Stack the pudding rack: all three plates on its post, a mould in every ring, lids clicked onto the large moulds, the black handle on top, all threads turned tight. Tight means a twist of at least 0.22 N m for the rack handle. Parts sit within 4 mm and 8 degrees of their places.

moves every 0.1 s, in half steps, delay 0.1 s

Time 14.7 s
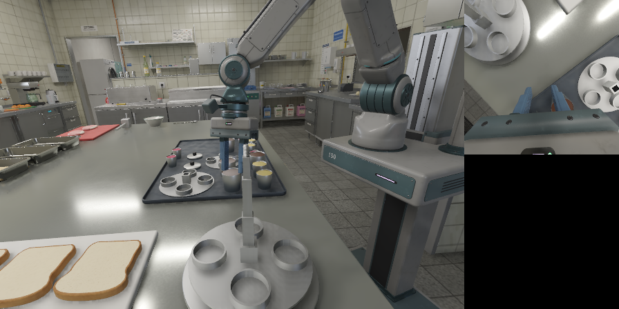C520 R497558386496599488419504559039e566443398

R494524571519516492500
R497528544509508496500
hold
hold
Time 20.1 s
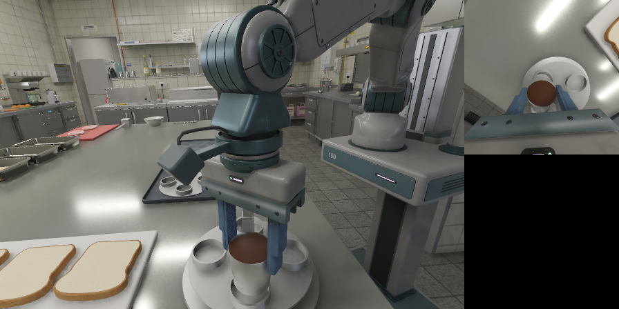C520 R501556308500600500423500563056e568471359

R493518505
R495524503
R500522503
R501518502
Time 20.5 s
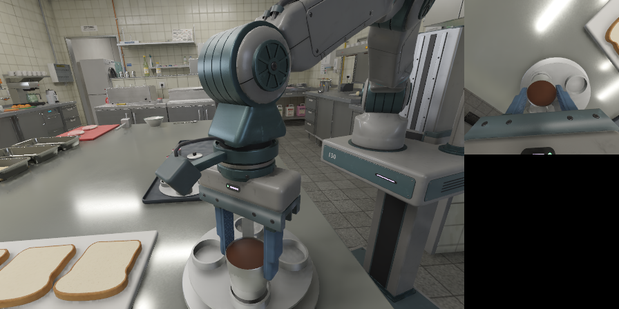C520 R500560309500600500423500563056e567473358

R500514500
R500508500
hold
hold
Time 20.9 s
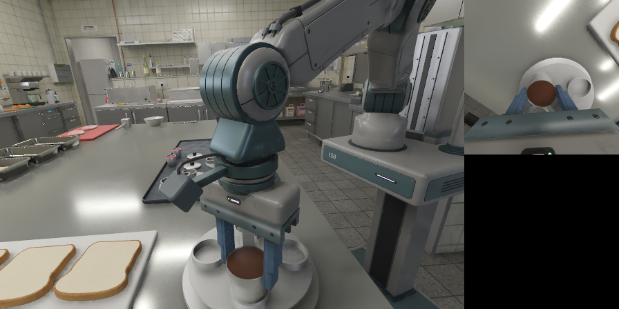C520 R500563309500600500423500563056e567474358

R500500500
R500500500500500500518
hold
hold
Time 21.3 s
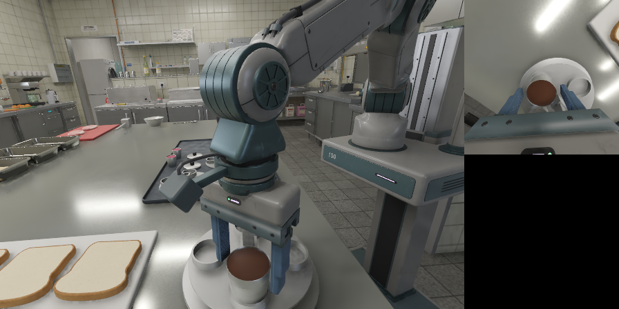C520 R500563309500600500423500563074e567474358

hold
R501488502
R501464502
R500438500
R500422500e511476509
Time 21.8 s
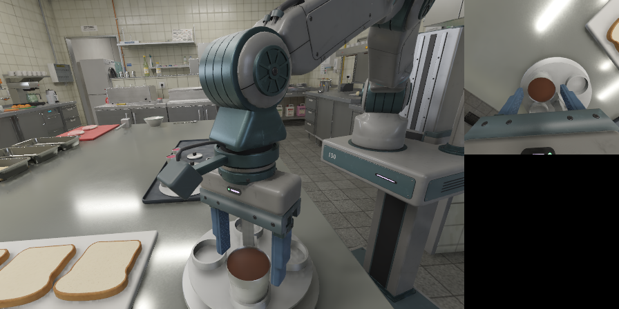C520 R500556309500600500423500563074e568471359

R500416507e514472512
R502414516
R504426541500502500500
R510448569500504500500
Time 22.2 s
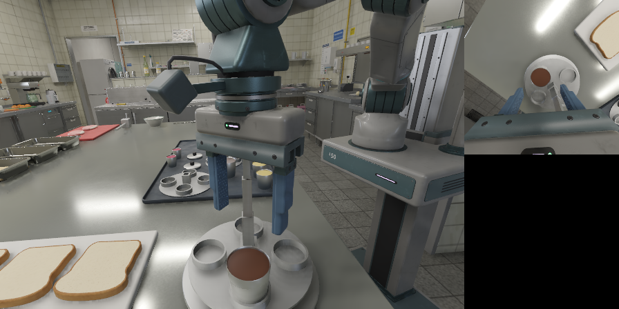C520 R500539313500600500423500564074e571463363

R516470592500506500500
R517486603500508500500
R514498607502508499500
R513504608502506499500
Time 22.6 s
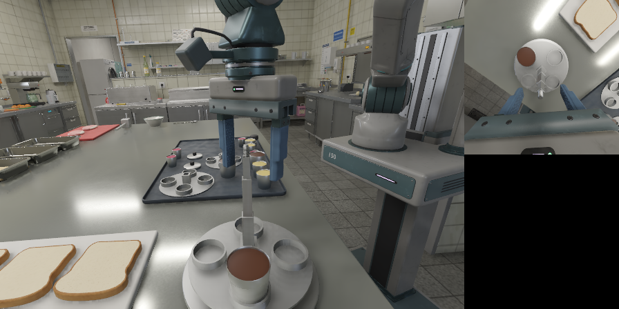C520 R504535330500600499426500567074e576452371

R508506609502506499500e519460545
R503510608500508500500
R496516606500508500500
R489522606502506499500
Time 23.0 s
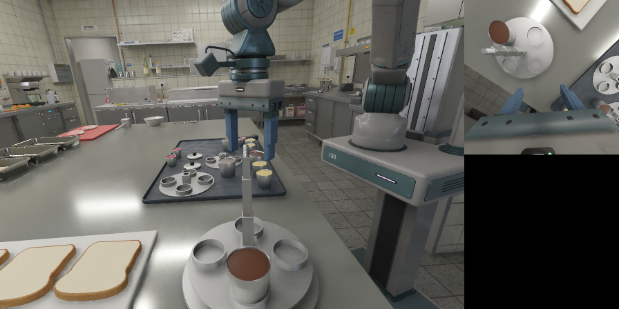C520 R505537353500600499429500571074e580443382

R484526606502506499500
R482528603500506500500
R481528604500506500500
R479528603500506500500e476502522
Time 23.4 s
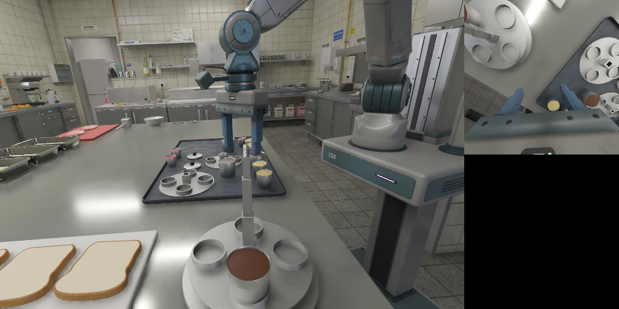C520 R502543377500600499433501574074e576440391

R479530603502508499500
R479530603503508500500
R481530604501506502500
R481530604500506500500
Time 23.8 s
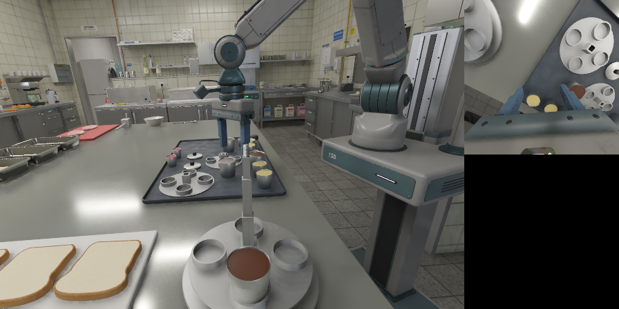C520 R498550399500600500437500577074e570441397

R480530600500506500500
R479532595500508500500
R486538581
R490544559
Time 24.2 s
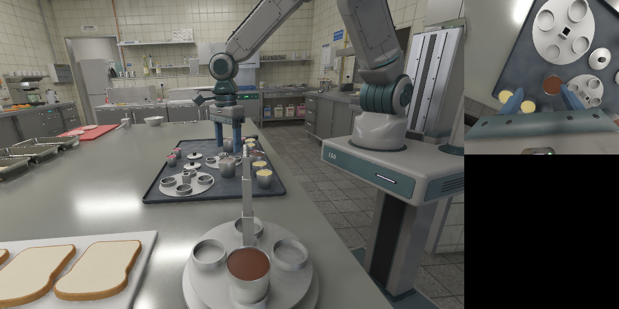C520 R494556417501600499440501580074e564443402

R493536532501502502500
R496518512
hold
R502500499
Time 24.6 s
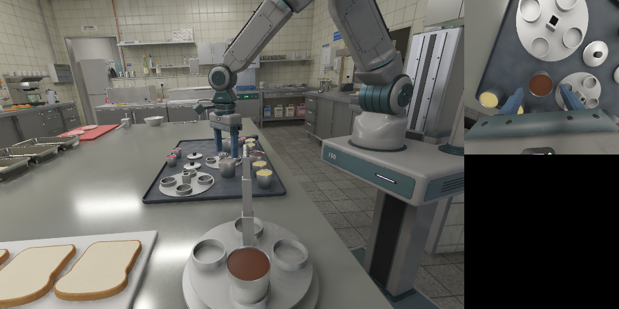C520 R493562423500600500441500581074e558446405

hold
R500508500
R500522500500498497500e486514488
R502534499e481520487
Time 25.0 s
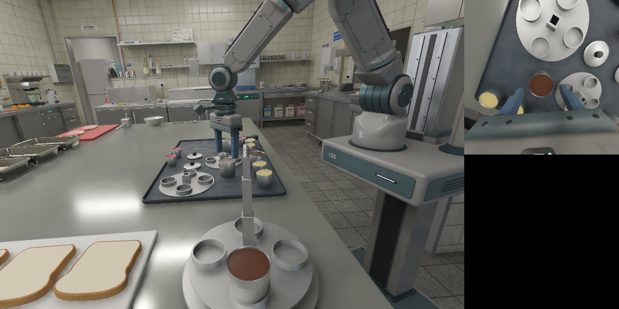C520 R493564423501600500441501580074e557448404

R499536498e481518494
R500528500e486512500
R500520500
R500514500
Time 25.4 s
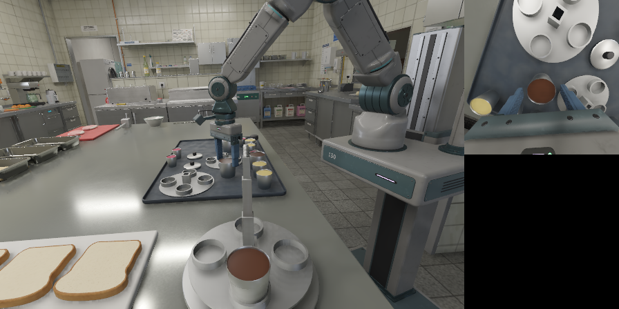C520 R493569423501600500440501580074e554450403

hold
hold
hold
hold
R500500500500500500460
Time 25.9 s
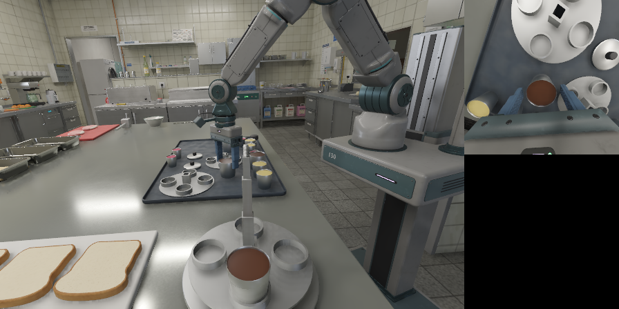C520 R493571423501600500440501580074e553451403

R500500500500500500460
R500500500500500500460
R500500500500500500490
R499488496500500500490
R497466485501502502490
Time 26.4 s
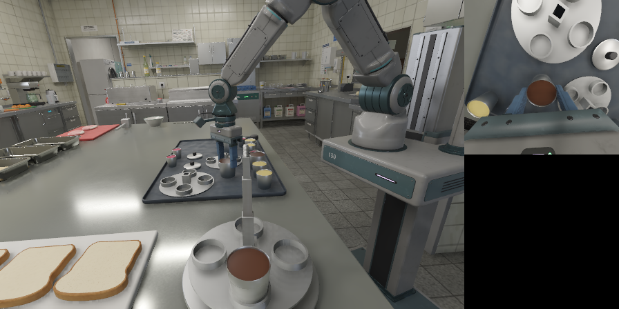C520 R493571423501600500440501580056e553451403

R492452461
R486452429
R480462406
R475474395
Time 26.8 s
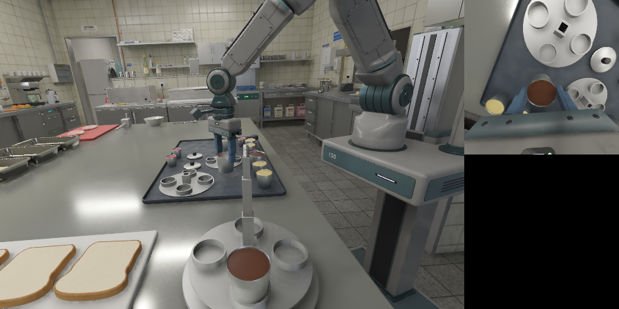C520 R491562412500600501441500581056e559448398

R476480392497500500500
R474482391
R474482391498502501500e504524451
R476482390
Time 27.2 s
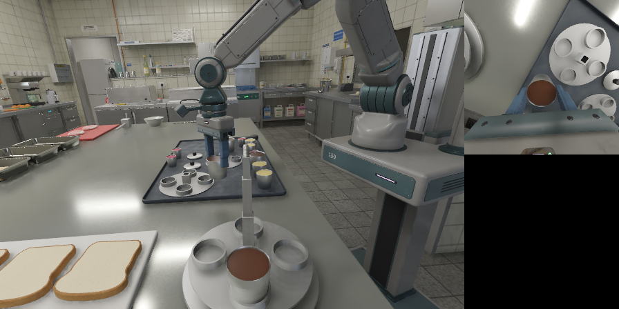C520 R485557390501600500441501581056e560452388

R476482390
R477480391
R480482392
R482484391
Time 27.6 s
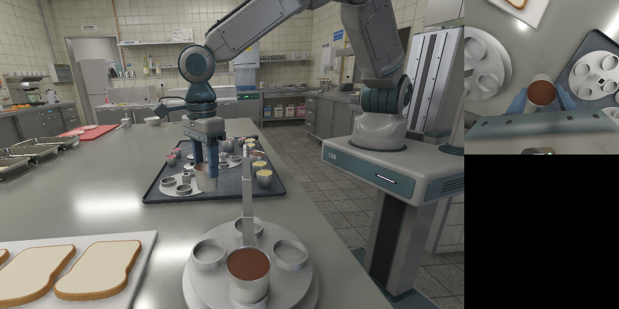C520 R481554370501600500442500581056e559457381

R490486389500502500500
R503488390
R519492391e509534454
R529500396
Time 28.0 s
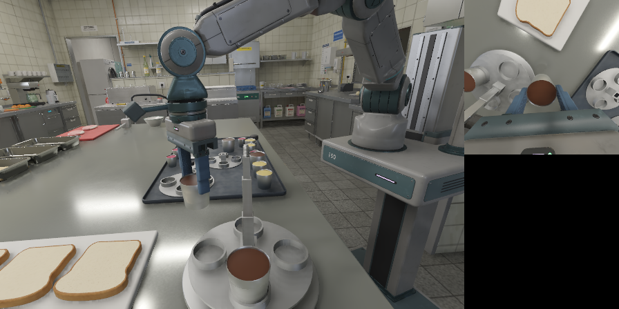C520 R479551344501600501443500582056e559467370

R534512413
R527526437
R518528463
R506516484
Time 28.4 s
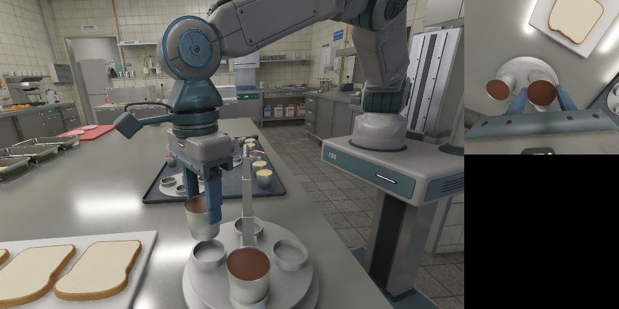C520 R485555327500600501443500582056e561472364

hold
hold
R501498502
R501504502
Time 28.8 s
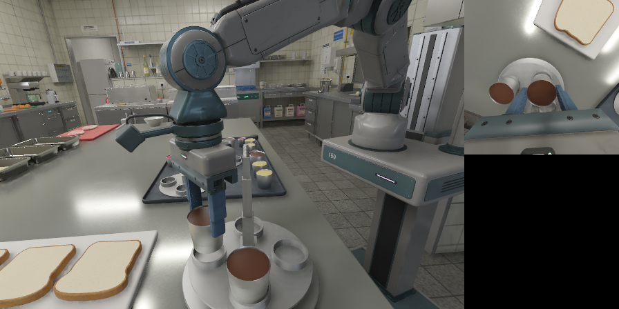C520 R485556326500600500443500582056e561472364

R500512503
R500520503
R498522501
R500520500
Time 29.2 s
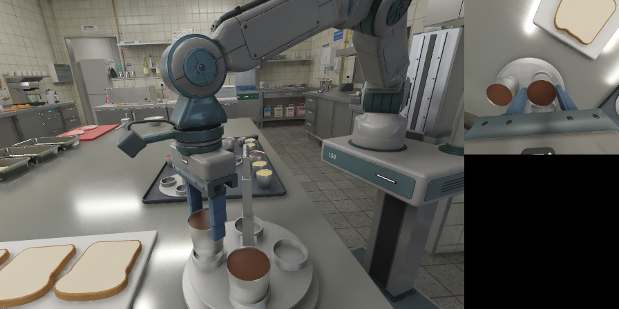C520 R485559327500600500443500582056e560474363

R500518500
R501514502
hold
hold
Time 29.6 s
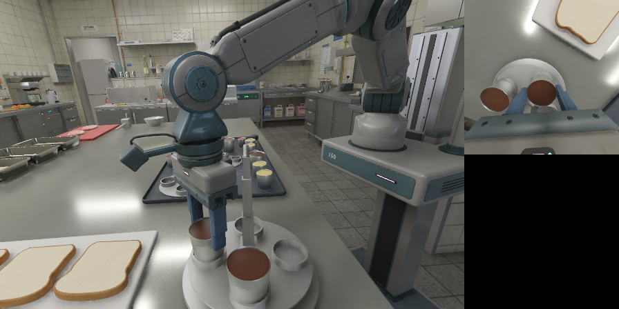C520 R485563327500600500443500582056e560475363

R500498500
hold
R500500500500500500518
hold
hold
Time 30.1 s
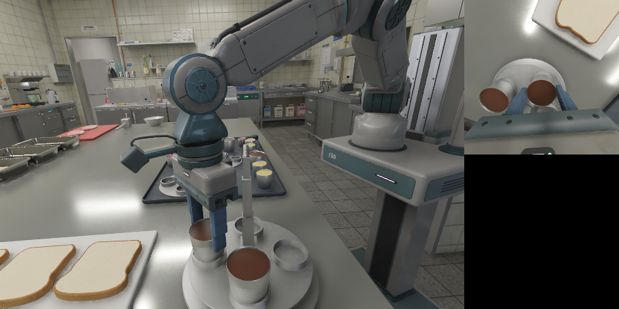C520 R485563327500600500443500582074e560475363

hold
R500486500
R500462500
R499438506
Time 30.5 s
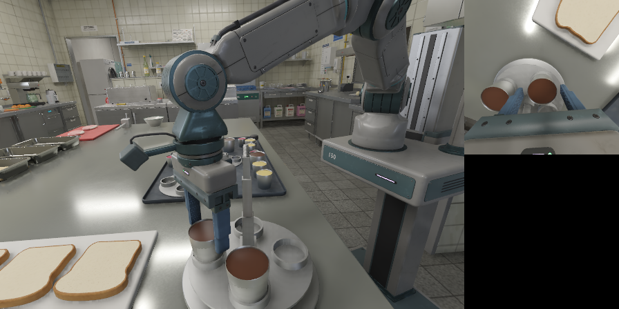C520 R485559326500600500443500582074e560473363

R496422512
R487424531
R474438557498500501500e500468527
R468464584
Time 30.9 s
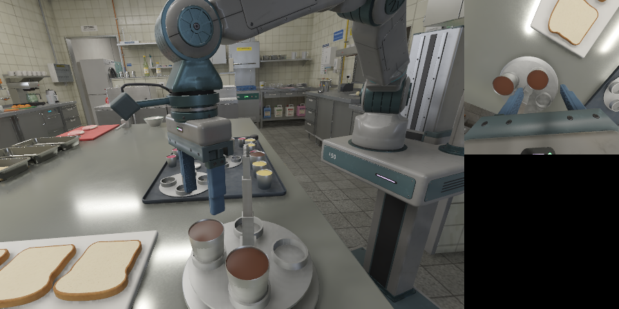C520 R484546331500600500443500582074e561468367

R472486598498498504500
R486502605498498504500
R507508607498498504500
R525512605
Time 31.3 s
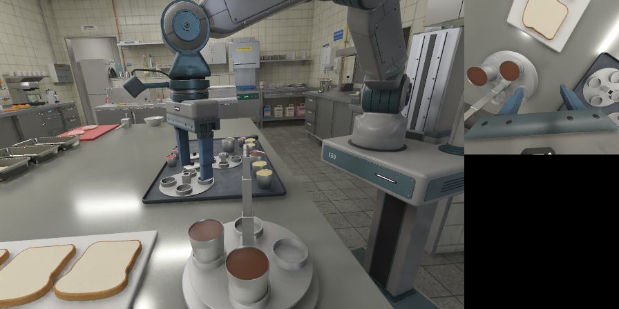C520 R479543351498600498442500581074e561460375

R540514602500500503500
R546516600498500504500
R548516599
R548514599498500501500e528460544
